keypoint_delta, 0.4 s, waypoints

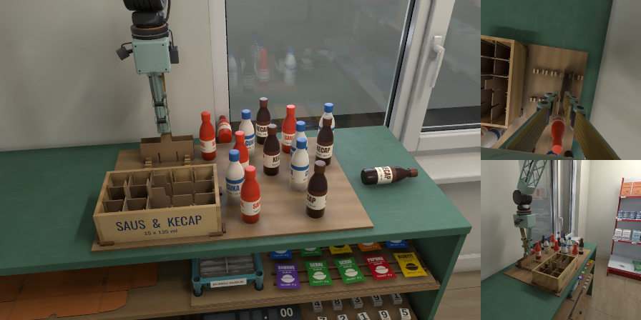R -221 510 968, 0 100 0, -11 0 99, 16. Base. Camera 647, -1 55 84, 100 2 0

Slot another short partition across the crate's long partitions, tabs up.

R500542500500500499500500499 B500500500
